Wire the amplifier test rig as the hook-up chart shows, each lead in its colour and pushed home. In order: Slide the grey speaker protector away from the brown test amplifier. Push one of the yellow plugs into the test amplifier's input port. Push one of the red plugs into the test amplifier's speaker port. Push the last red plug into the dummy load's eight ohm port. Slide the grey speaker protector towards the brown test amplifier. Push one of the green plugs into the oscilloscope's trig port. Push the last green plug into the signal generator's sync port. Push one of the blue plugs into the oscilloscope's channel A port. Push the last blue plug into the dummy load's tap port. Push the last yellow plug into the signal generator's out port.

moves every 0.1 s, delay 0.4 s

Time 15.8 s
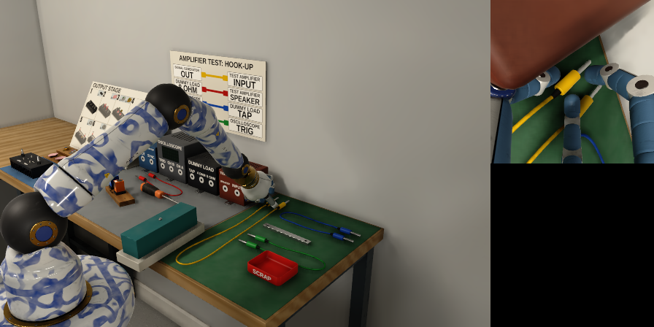C520 R517651576538568563592463484029t500477647i520511646m481511646e460555484

R501506500
R501500500t500498501
Rt500497501
Rt500497501
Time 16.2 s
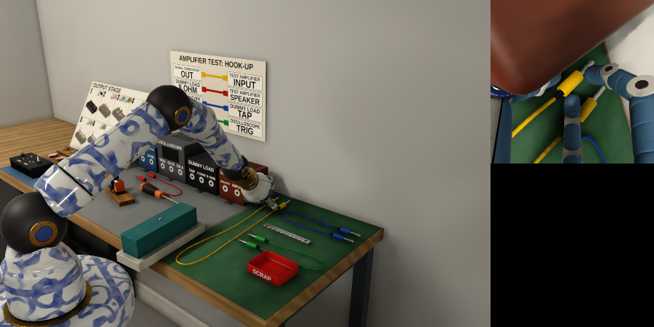C520 R517652576538568563592463484028t500479646i520511646m481511646e461556485

Rt500497501
Rt500497501
hold
Rt500500501i499499500m502499500
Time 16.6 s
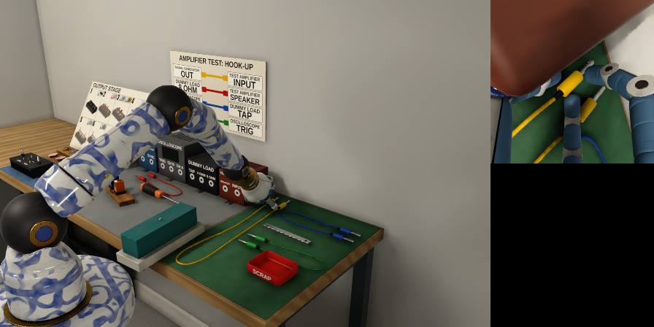C520 R517652576538568563592464484028t500478646i520511646m481511646e461556485

R500501499t500504500i496498500m504498500
R500502499
R501503500t500505500i496498500m504497500
Ri496498500m503498500
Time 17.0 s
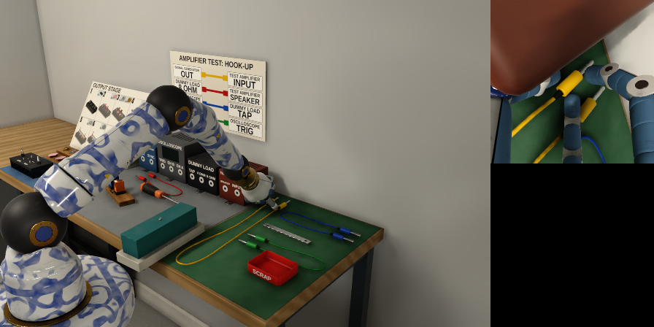C520 R518652576538568563592463484029t500478646i520511646m481511646e461556485

R501502500t500502499i496498498m504497498
R500503500t500504498i494496497m507496496
hold
hold
